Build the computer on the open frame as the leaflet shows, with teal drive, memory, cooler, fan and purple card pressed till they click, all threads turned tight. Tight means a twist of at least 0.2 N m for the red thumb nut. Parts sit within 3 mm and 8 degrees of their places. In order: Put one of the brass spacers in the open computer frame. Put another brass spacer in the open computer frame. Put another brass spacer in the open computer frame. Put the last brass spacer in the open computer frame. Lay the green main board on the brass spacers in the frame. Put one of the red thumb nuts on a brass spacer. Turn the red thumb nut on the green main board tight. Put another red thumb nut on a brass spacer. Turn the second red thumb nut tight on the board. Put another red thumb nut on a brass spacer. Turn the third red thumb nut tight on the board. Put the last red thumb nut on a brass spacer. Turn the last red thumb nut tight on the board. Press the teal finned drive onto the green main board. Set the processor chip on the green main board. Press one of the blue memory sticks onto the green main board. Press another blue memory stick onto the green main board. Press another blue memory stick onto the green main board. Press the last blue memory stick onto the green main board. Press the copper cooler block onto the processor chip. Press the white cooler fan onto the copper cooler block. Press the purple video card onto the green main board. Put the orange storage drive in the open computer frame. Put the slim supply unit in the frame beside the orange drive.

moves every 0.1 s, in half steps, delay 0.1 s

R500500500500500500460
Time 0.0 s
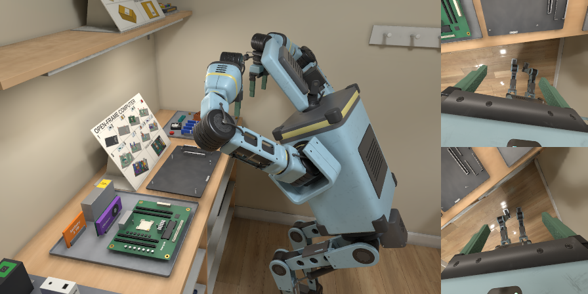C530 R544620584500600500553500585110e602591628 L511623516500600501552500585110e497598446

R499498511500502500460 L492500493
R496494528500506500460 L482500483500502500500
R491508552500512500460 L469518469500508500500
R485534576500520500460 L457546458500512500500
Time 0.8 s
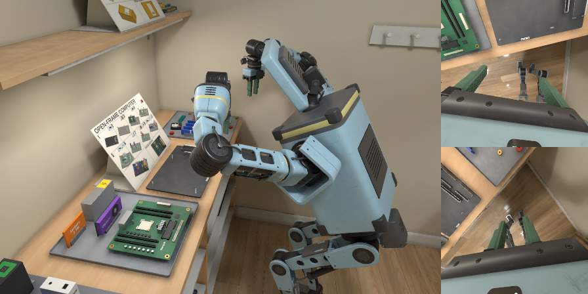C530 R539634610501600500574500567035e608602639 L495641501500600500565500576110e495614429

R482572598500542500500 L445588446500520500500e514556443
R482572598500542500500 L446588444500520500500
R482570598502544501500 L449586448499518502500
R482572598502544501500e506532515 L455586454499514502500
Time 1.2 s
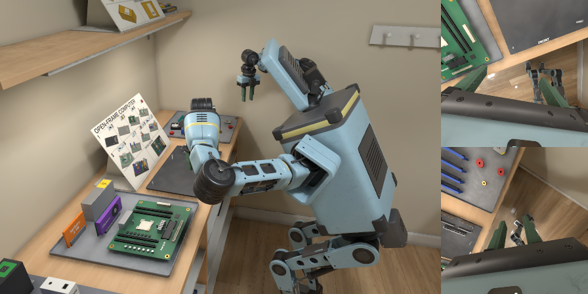C530 R536648628501600499590500544035e610608643 L485658491501600500574499567110e498624419

R482572598500544500500e501528510 L469574466500510500500
R482572598500542500500 L483558481
R482572598501540503500 L492536493
R481572599501540503500 L497516498
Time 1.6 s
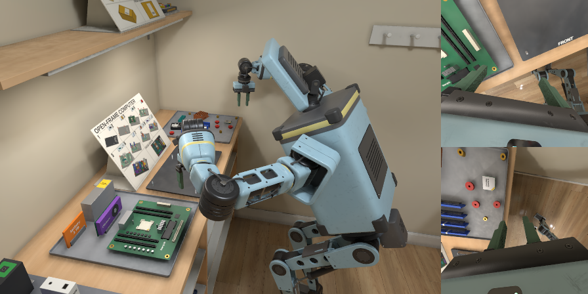C530 R533663650501600499599499513035e610615645 L479672485501600500578500562110e501631412

R482572598500536500500
R481574595500532500500
R481574586502528501500
R485570572502522501500
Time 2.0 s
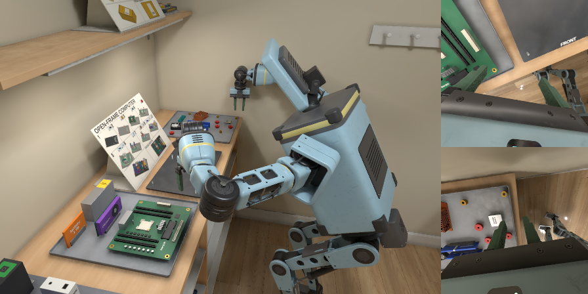C530 R529679670500600499599499487035e604624645 L479673485500600500578500563110e501632412

R489558549502512501500
R492544523
R494526506
hold
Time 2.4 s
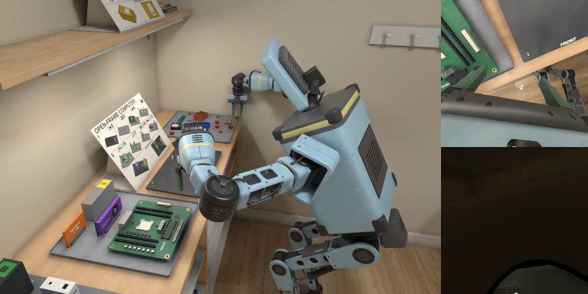C530 R528691679500600500598500479035e596632643 L479673485500600500578500563110e501632412

hold
hold
R500500500
R499502502503500499500
R499506506511500497500
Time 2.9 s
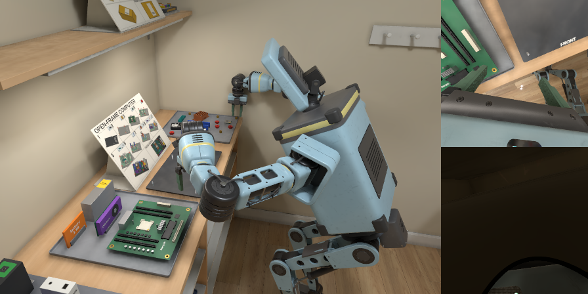C530 R528692680500600501598500479035e596632643 L479673485500600500578500563110e501632412

R498512508518500496500
R498518508515500497500
R500520504510500499500
R499516502
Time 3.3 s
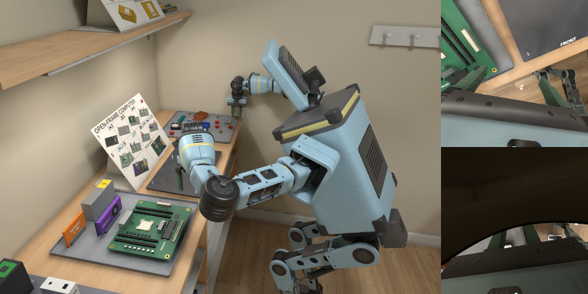C530 R527695681502599510598500480035e596632643 L479673485500600500578500563110e501632412

R502510501
hold
hold
R498500499501502498465
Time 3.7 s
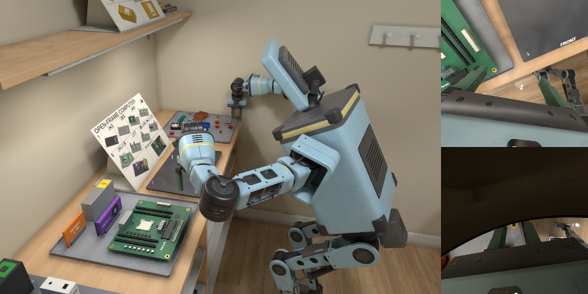C530 R527696681502599512598500480035e597633643 L479673485500600500578500563110e501632412

hold
R500500500500500500500
hold
hold
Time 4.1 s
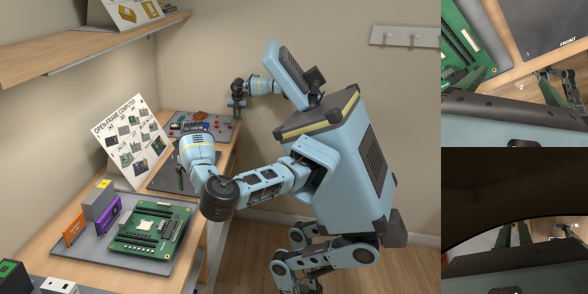C530 R528696681503599512598499480016e596633643 L479673485500600500578500563110e501632412

L500500500
R496500500
hold
hold
hold
